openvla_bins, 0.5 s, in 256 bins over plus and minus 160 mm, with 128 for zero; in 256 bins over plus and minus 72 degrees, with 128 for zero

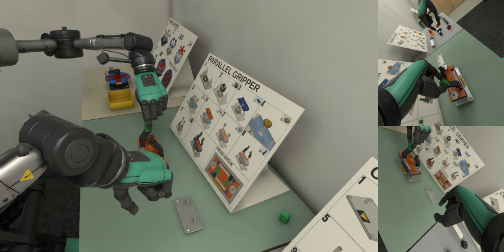R -82 132 445, -2 83 55, 65 -41 64, 12, tips 15 28 124, 16 66 125, 6 44 74, -10 41 66, -21 39 60. L -115 -9 710, -1 86 51, -39 -47 79, 2, tips 15 -34 124, 16 -59 126, 7 -45 63, -11 -43 56, -22 -42 51. Base. Camera 1342, 2 -84 -55

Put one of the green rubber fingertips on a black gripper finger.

221 112 146 122 134 125 39 128 128 128 128 128 128 128 128 128 128 128 128 128 128 128 128 128 128 128 128 128 23 127 137 129 127 118 129 128 128 129 128 128 128 128 128 129 128 128 128
